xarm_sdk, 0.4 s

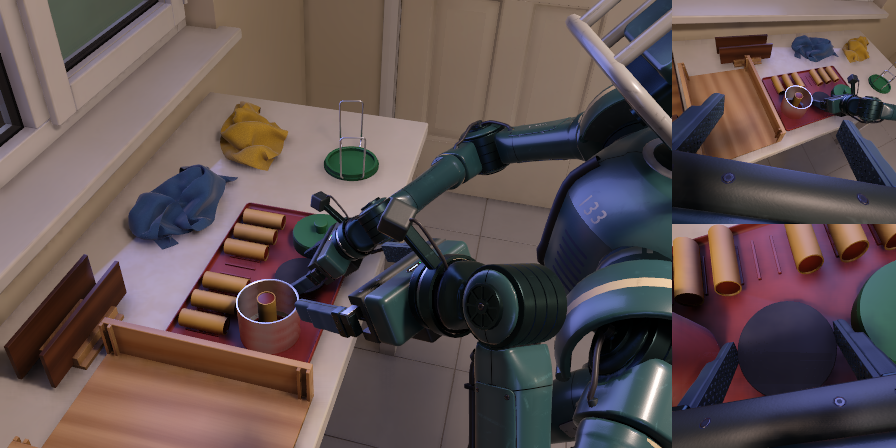R 546 -92 834, 68 -1 -73, 0 -100 1, 92. L 347 259 1187, 75 -44 -50, -49 -87 4, 110. Base. Camera 202 749 1669, 25 -74 -62, -95 -32 0
right.set_servo_cartesian([545.9, -91.6, 834.5, 179.5, -42.8, 0.1])
right.set_gripper_position(710)
left.set_servo_cartesian([347.3, 259.2, 1187.5, 175.6, -60.1, -25.2])
left.set_gripper_position(850)
base.move(0.0, 0.0, 0.0)

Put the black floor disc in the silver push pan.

right.set_servo_cartesian([547.4, -83.4, 897.2, 179.6, -42.9, 2.9])
right.set_gripper_position(633)
left.set_servo_cartesian([347.2, 259.3, 1187.5, 175.6, -60.1, -25.2])
base.move(0.0, -0.2, 0.0)
